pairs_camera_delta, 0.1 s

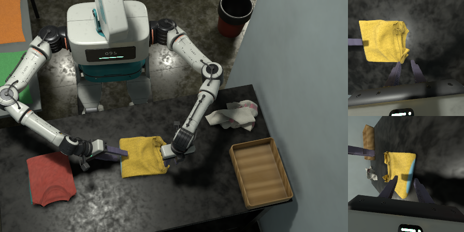R -233 171 1942, 68 22 70, -72 37 59, 58. L -11 193 1889, -18 43 88, 94 -19 29, 36. Base. Camera 1882, 7 -43 -90

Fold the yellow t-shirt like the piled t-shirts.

R: position x=+3 y=+2 z=+4 rotation rx=-0.8 ry=-6.0 rz=+2.8 grip=-10 | L: position x=+0 y=+0 z=+0 | base forward=+0 left=+0 turn_left=+0.0
